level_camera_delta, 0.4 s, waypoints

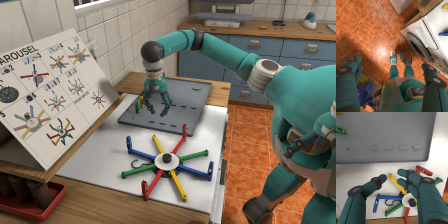R -42 479 761, 6 100 2, 96 -5 -28, 22, tips 0 -20 145, 12 20 146, -12 19 146. L 326 383 354, 0 100 0, -51 0 86, 126, tips 0 75 145, 12 -74 147, -12 -74 147. Base. Camera 589, 0 54 84, 100 1 0

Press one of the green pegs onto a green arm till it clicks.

R410507627499553506501t500499500i500500500m500500500 L500500500 B500500500
